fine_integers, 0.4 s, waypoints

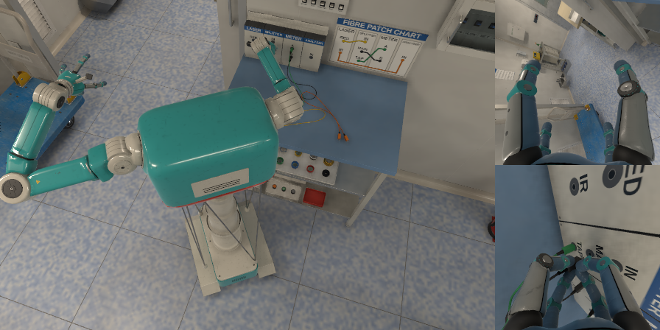R 610 -446 100, 49 -44 -75, -8 -89 46, 6, tips 0 -15 121, 6 0 117, 0 5 117, -12 0 121. L 384 357 428, 80 -37 -47, -54 -79 -30, 126, tips 0 73 123, 73 0 123, 0 -73 123, -73 0 123. Base. Camera -652 70 1364, 47 -14 -87, -30 -95 -1
60996,-44601,9979,25635,561,7051,618,0,-1500,12103,622,0,11717,0,458,11651,-1219,0,12076,38412,35657,42807,24583,-10125,15970,12610,0,7273,12312,7280,0,12308,0,-7280,12308,-7278,0,12309,0,0,0

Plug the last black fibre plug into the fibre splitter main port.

62327,-45517,9971,25643,512,7042,0,0,49,11227,-645,0,10909,0,-655,10966,875,0,10712,38406,35646,42805,24648,-10041,16008,12610,0,7274,12311,7280,0,12308,0,-7280,12308,-7278,0,12309,2,-4,5
